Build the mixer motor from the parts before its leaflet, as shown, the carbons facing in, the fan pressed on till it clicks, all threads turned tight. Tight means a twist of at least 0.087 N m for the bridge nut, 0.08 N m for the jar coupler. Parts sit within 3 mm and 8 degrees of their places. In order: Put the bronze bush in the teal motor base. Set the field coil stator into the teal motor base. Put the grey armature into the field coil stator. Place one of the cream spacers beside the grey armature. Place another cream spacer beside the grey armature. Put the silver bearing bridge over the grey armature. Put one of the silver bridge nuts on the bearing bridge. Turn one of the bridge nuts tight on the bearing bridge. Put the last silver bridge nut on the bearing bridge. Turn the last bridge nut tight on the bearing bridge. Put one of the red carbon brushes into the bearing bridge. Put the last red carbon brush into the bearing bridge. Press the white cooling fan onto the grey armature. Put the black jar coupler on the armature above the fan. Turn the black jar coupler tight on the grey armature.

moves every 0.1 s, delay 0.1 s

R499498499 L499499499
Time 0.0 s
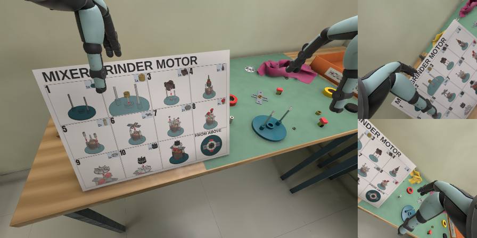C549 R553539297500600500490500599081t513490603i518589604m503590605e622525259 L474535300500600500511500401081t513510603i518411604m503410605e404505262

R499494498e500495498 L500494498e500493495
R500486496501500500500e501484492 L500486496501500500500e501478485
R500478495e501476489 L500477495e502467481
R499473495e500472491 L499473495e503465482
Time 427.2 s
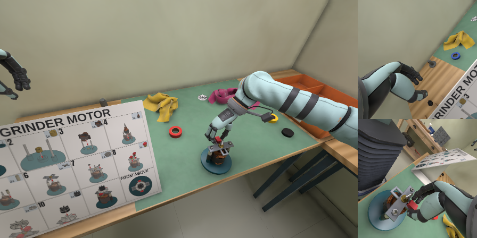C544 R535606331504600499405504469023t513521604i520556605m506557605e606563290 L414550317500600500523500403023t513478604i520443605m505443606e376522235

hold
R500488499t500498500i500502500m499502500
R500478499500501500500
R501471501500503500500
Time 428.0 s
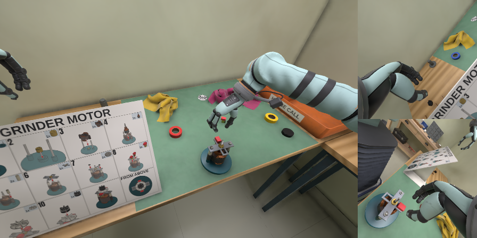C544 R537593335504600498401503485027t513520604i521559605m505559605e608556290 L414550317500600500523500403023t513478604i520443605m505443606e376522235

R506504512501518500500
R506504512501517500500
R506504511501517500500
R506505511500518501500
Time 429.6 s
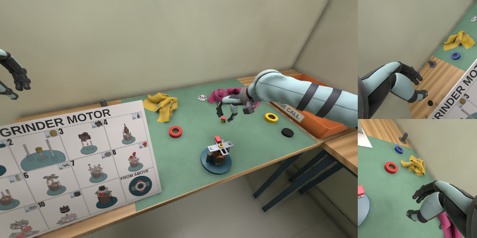C544 R547603357501600498439502580027t513520604i521559605m505559605e612555286 L414550317500600500523500403023t513478604i520443605m505443606e375522235

R506504511501518500500
R506504512501518500500
R506505512501517500500
R506504511501517500500
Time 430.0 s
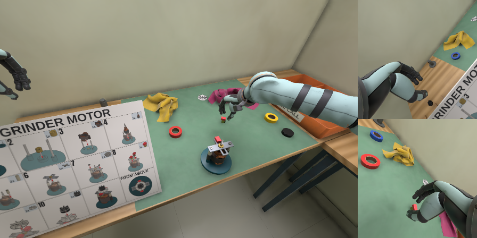C544 R550606363500600499464501593027t513520604i521559605m505559605e610555288 L414550317500600500523500403023t513478604i520443605m505443606e375522235

R506504511501518499500
R506505511500518499500
R506504512500517500500
R506504512501517500500
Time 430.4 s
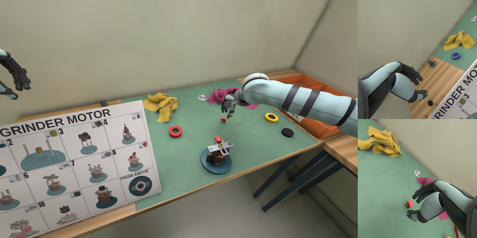C544 R552609368500600499490501600027t513520604i521559605m505559605e606556291 L414550317500600500523500403023t513478604i520443605m505443606e376522235

R506504511501518499500e487500510
R507504511501518499500
R506504511501517500500
R505504511501517500500
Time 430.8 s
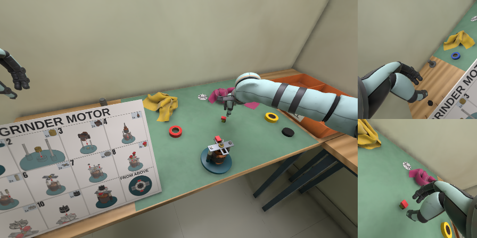C544 R555611375500600500521501598027t513520604i521559605m505559605e600556295 L414550316500600500523500403023t513478604i520443605m505443606e376522234

R505504510501516499500
R504502507501512499500
R503501505500508500500
R502500502500504500500
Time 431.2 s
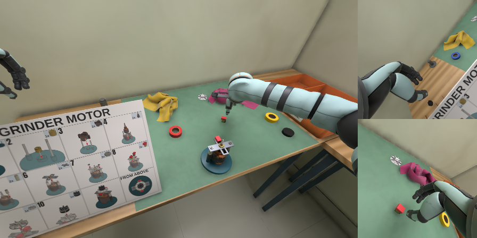C544 R557613378500600500538500592027t513520604i521559605m505559605e596558298 L414550316500600500523500403023t513478604i520443605m505443606e376522234

hold
hold
R497505498500498500500
R494512497500497500500
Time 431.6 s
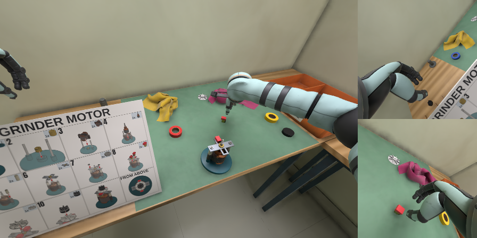C544 R557613379500600500540500592027t513520604i521559605m505559605e594558299 L414550316500600500523500403023t513478604i520443605m505443606e376522234

R495517498500497500500
R497519498501497500500
R499517498
R500511499500499500500
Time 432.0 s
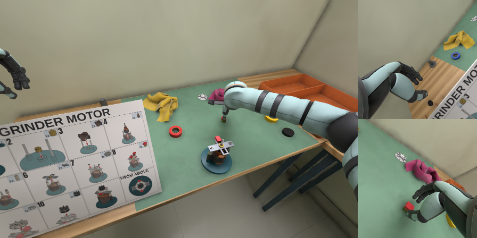C544 R555622378501600500536499593027t513520604i521559605m505559605e594562299 L414550316500600500523500403023t513478604i520443605m505443606e376522234

R500506499
hold
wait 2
Rt500504500i499496500m500496500
hold
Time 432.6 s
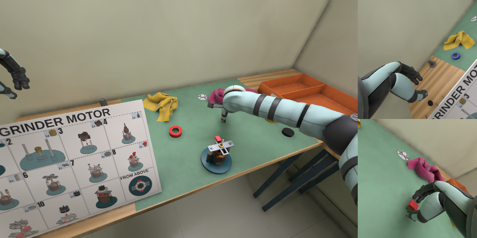C544 R555625378501600500535500594027t513520604i520559605m505559605e593564299 L414550316500600500523500403023t513478604i520443605m505443606e376522234

Ri500496500m500496500
Rt500503500i500496500m500496500
Rt500503500i500496500m500496500
Ri500496500m500496500
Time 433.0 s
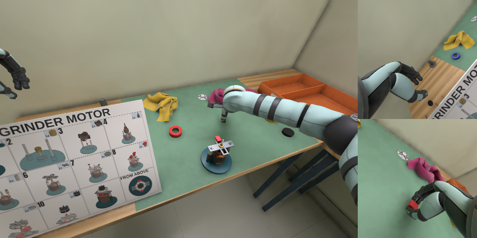C544 R555624378501600500535500594017t513524604i520554605m505554605e593564299 L414550316500600500523500403023t513478604i520443605m505443606e376522234

Rt500503500i500496500m500496500
Ri500496500m500496500
Rt500498500m501500500
Rt500504499i500499499m500499499
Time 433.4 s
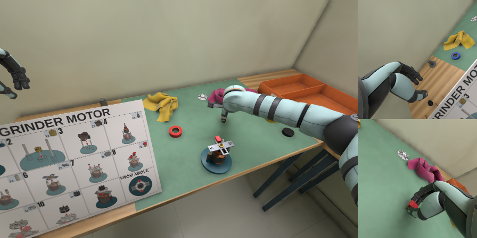C544 R555624378501600500535500594013t513525604i520550605m505551605e593564299 L414550316500600500523500403023t513478604i520443605m505443606e376522234

Rt501510497i499497498m500497498
Rt501515496i499496498m499495498
Rt501512497
Ri499494499m500494498
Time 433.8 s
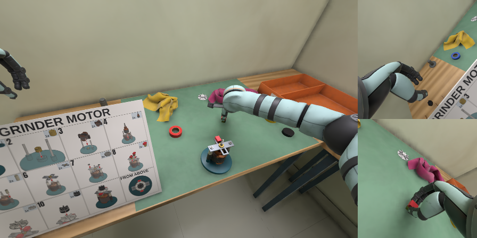C544 R555624378501600500535500594011t513527604i520550605m505550605e593564299 L414550316500600500523500403023t513478604i520443605m505443606e376522234

Ri499494498
hold
Rt501511496
R501492498
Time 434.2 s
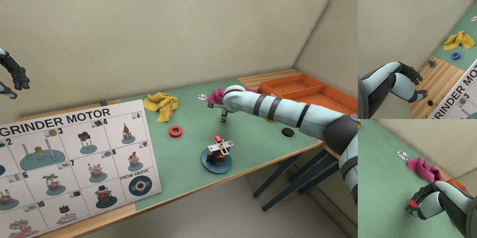C544 R555624378501600500535500594010t513527604i520550605m506550605e593564299 L414550316500600500523500403023t513478604i520443605m505443606e376522234

R501482498
R499476498500497500500
R497474495500491500500
R496477493500486501500
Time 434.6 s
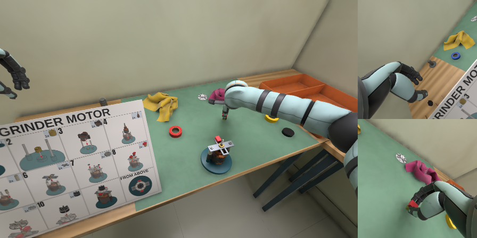C544 R555619378501600500533500594010t513527604i520550605m506550605e594561298 L414550316500600500523500403023t513478604i520443605m505443606e376522234

R496483493500483501500e510491494
R496487493500482500500
R495490492500482500500
R495492491500482501500
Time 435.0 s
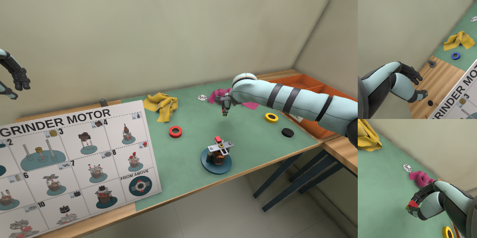C544 R552611375500600501506499600010t513527604i520550605m506550605e601557295 L414550317500600500523500403023t513478604i520443605m505443606e375522235

R495491492500482501500
R495491492500482500500
R495491492500482500500
R495492491500481501500
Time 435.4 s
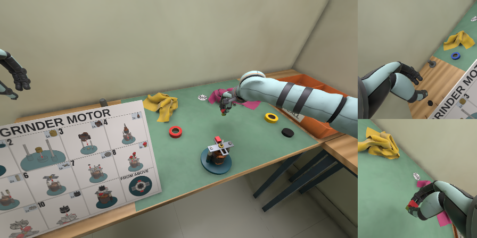C544 R550608372500600501481499598010t513527604i520550605m506550605e604556293 L414550317500600500523500403023t513478604i520443605m505443606e375522235

R495491491500481501500
R495491490500482500500
R495491489500482500500
R496492488500482500500
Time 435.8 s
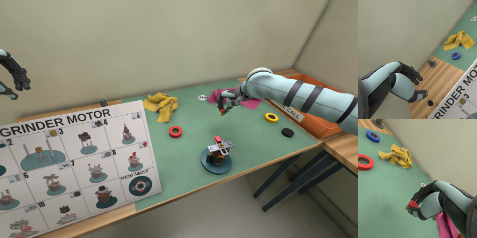C544 R548605369499600501454499589010t513527604i520550605m506550605e606556291 L414550317500600500523500403023t513478604i520443605m505443606e375522235

R496491487500482500500
R495491485500482500500
R495491483500482501500
R496492480500482501500
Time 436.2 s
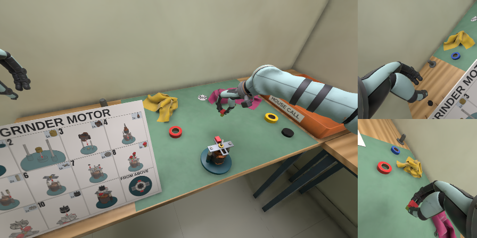C544 R545601362499600501429498570010t513527604i520550605m506550605e609556288 L414550317500600500523500403023t513478604i520443605m505443606e375522235

R497492476500481500500
R496491474499481500500
R496491472499482500500
R497492472499482500500
